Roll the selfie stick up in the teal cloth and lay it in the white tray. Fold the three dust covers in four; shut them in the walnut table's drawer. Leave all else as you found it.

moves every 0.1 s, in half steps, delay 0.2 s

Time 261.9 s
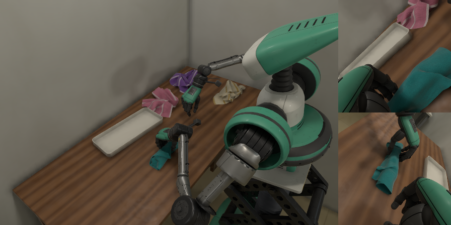C537 R522707519500600500432500427013t515527624i515566625m507544574r490540566l479539560e617648560 L492720473494600506564508423027t521480625i520436626m504441628r487446622l472448609e512686366

hold
hold
hold
hold
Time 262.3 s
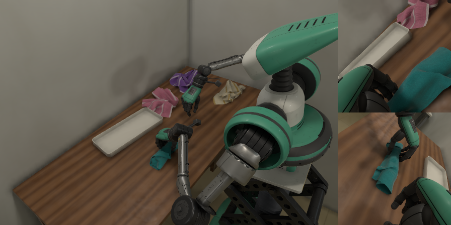C537 R522707519500600500432500427013t515527624i515566625m507544574r490540566l479539560e617648560 L492721473494600506564508423026t522480625i520436626m504441628r487446622l472448609e512686366

L500500500
L500502500
L500506500
L500510500
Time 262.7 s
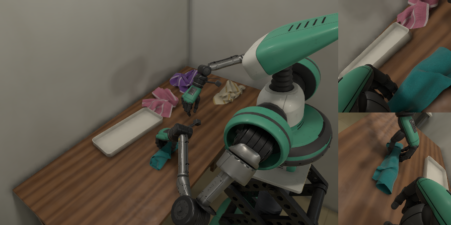C537 R522707519500600500432500427013t515527624i515566625m507544574r490540566l479539560e617648560 L492721473494600506564508423026t522480625i520436626m504441628r487446622l472448609e513686366

L500498500
L501496498
hold
hold
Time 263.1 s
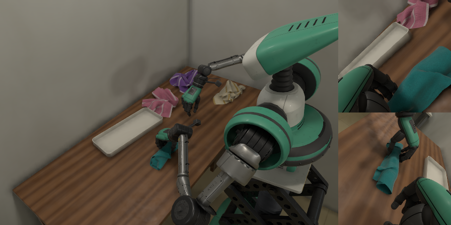C537 R522707519500600500432500427013t515527624i515566625m507544574r490540566l479539560e617648560 L492721473495600506564508423026t522480625i520436627m503441628r487446622l472448609e513686366

hold
hold
L500500500
hold
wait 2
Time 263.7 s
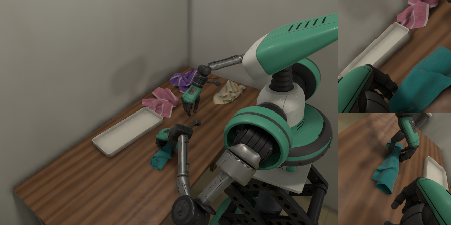C537 R522707519500600500432500427013t515527624i515566625m507544574r490540566l479539560e617648560 L492721473494600506564508423026t522479625i520436627m504441628r487446622l472448609e513686366

hold
hold
hold
hold
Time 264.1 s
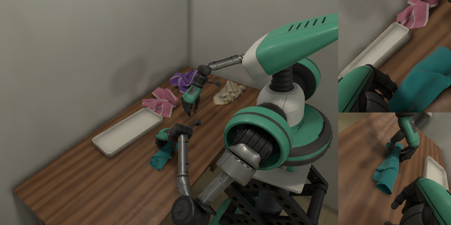C537 R522707519500600500432500427013t515527624i515566625m507544574r490540566l479539560e617648560 L492721473494600506564508423026t522479625i520436627m503441628r487446622l472448609e513686366

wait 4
L503502499
L503504499
L501508498
L501512498
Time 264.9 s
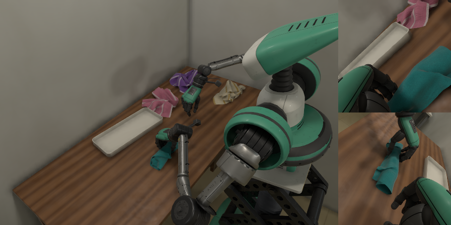C537 R522707519500600500432500427013t515527624i515566625m507544574r490540566l479539560e617648560 L492721473494600506564508423026t522479625i520436627m503441628r487446622l472448609e513686366

L500498500
hold
hold
hold
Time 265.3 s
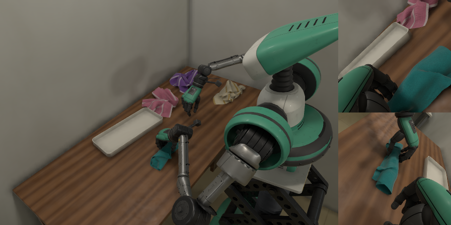C537 R522707519500600500432500427013t515527624i515566625m507544574r490540566l479539560e617648560 L492721473495600506564508423026t522479625i520436627m504441628r487446622l472448609e513686366

hold
hold
L500500500t498466489
Lt496472492i500514495m501509495r500499499l499495501
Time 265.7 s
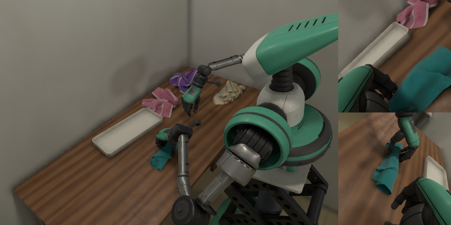C537 R522707519500600500432500427013t515527624i515566625m507544574r490540566l479539560e617648560 L492721473495600506564508423026t522479625i520436627m504441628r487446622l472448609e513686366

Lt494489497i500499498m500494497r499487500l498485502
Lt493503499i501488499m500485499r500481500l499474501
Lt494508499i500486499m500483498r501479500l500480500
Lt497511500i500487499m501484498
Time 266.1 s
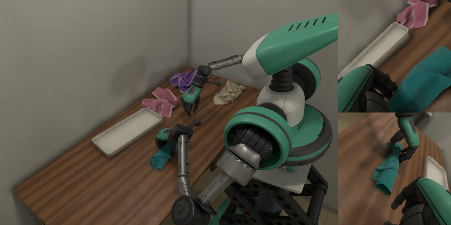C537 R522707519500600500432500427013t515527624i515566625m507544574r490540566l479539560e617648560 L492721473495600506564508423027t520478625i521434626m504439627r487442622l471443610e513686366

Lt499506500i500494500m501492499r500492500l502493498
Li500499500m500498500
Ll501496499
hold
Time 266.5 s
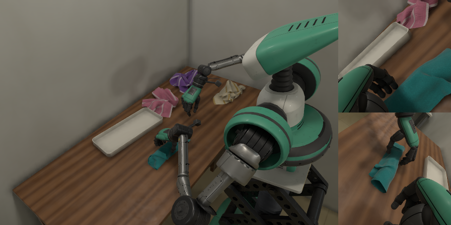C537 R522707519500600500432500427013t515527624i515566625m507544574r490540566l479539560e617648560 L492721473494600506564508423053t515487624i521419625m504419625r488421622l472421610e513686366

Li500501500
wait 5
L501488498
L501474498
L499462497500502500500
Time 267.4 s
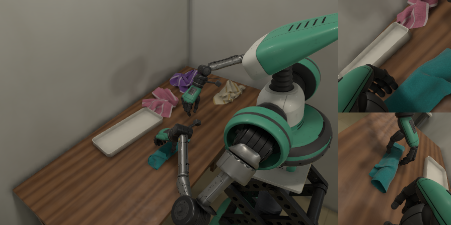C537 R522707519500600500432500427013t515527624i515566625m507544574r490540566l479539560e617648560 L492721473494600506564508423051t514486624i521421625m504420626r487420622l472418609e513686366

L498456495500506500500
L498464487500514500500
L496474482498522499500
L494484478497528501500
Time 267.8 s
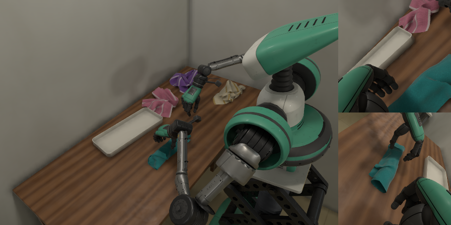C537 R522707519500600500432500427013t515527624i515566625m507544574r490540566l479539560e617648560 L492714472495600506562508422051t514486624i521421625m504420626r487420622l472418609e511684366

L493490475497532501500
L492494473498534499500
L492494473498534499500
L492494473497532498500
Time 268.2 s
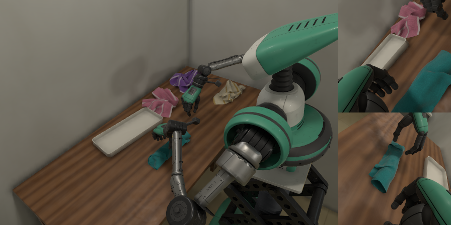C537 R522707519500600500432500427013t515527624i515566625m507544574r490540566l479539560e617648560 L491710468495600506545507411051t514486624i521421625m504420626r487420622l472418609e509676359

L492492473496532500500
L492492473497534501500
L494494474498534499500
L494494474498532499500
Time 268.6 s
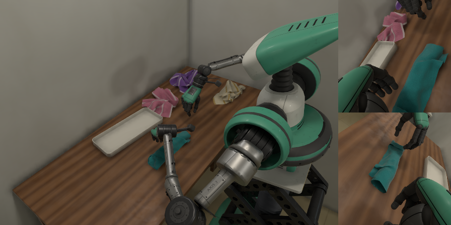C537 R522707519500600500432500427013t515527624i515566625m507544574r490540566l479539560e617648560 L489709462497600504522505403051t514486624i521421625m504420626r487420622l472418609e508668353

L492492473497532501500
L492492473496532500500
L494494474497534498500
L493494475498534499500
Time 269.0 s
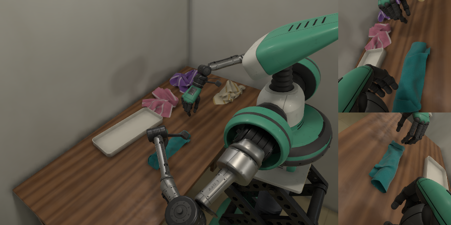C537 R522707519500600500432500427013t515527624i515566625m507544574r490540566l479539560e617648560 L488707455498600503494503400051t514486624i521421625m504420626r487420622l472418609e508662350

L493494475497532501500
L494494478497528501500
L496494482498522499500
L498496487498514499500
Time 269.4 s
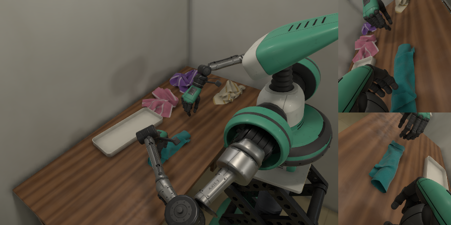C537 R522707519500600500432500427013t515527624i515566625m507544574r490540566l479539560e617648560 L486706450499600502472501404051t514486624i521421625m504420626r487420622l472418609e508662350

L498500495498508499500
L499500497
hold
hold
